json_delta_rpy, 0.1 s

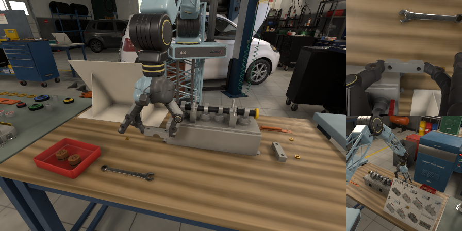R 764 -280 104, 0 0 -100, -40 -92 0, 75, tips 0 -50 176, 30 108 170, 0 48 178, -30 96 176. Base. Camera 1221 -312 394, -87 16 -47, 18 98 0

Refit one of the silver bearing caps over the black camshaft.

{"arm": {"position": {"x": -0.2, "y": 0.9, "z": 10.6}, "rotation": {"roll": -0.4, "pitch": 0.2, "yaw": 0.7}, "grip": 0.40}}
